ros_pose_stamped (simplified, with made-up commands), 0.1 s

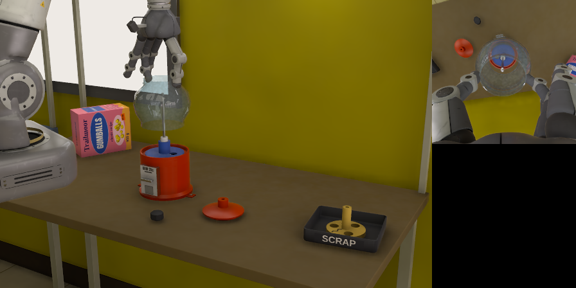R 534 203 321, -1 1 -100, -13 99 1, 90, tips 0 -60 176, 30 108 171, 0 53 178, -30 98 175. Camera -275 -1084 591, 58 76 -29, 79 -61 -1
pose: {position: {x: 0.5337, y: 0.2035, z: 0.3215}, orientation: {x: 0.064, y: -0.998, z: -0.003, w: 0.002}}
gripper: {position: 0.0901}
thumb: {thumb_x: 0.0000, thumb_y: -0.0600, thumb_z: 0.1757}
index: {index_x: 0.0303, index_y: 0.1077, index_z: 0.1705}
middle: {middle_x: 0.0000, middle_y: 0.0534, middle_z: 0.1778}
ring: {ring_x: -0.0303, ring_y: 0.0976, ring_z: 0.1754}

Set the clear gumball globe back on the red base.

pose: {position: {x: 0.5338, y: 0.2039, z: 0.2853}, orientation: {x: 0.065, y: -0.998, z: -0.004, w: 0.001}}
gripper: {position: 0.0757}
thumb: {thumb_x: 0.0000, thumb_y: -0.0349, thumb_z: 0.1738}
index: {index_x: 0.0303, index_y: 0.1082, index_z: 0.1697}
middle: {middle_x: 0.0000, middle_y: 0.0174, middle_z: 0.1718}
ring: {ring_x: -0.0303, ring_y: 0.0981, ring_z: 0.1752}
